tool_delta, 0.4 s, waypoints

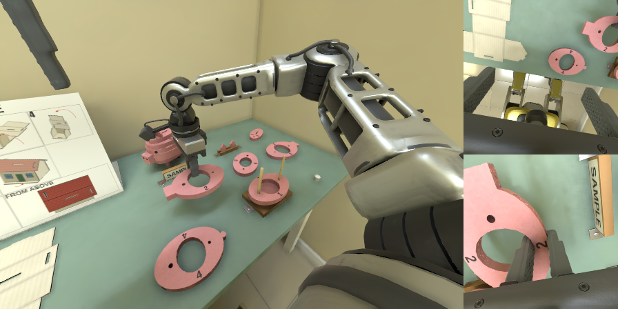R -112 291 340, -1 100 0, -55 -1 83, 18. L -213 21 126, 0 100 0, 82 0 57, 110. Base. Head -35 35. Camera 369, 0 57 82, 100 0 0

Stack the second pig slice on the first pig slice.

R387493403501499494492 L500500500 B500500500 E501500
